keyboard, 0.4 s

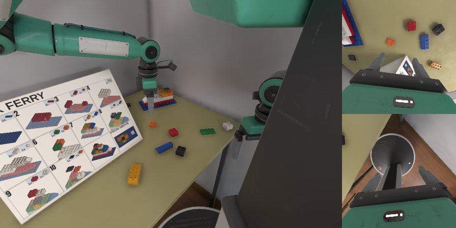R 250 382 361, 0 100 0, 99 0 12, 110. L -79 352 585, -1 100 1, 17 1 -98, 80. Base. Camera 491, 0 56 83, 100 -1 0

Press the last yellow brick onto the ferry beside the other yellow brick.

L> a14 f16 s95 e5
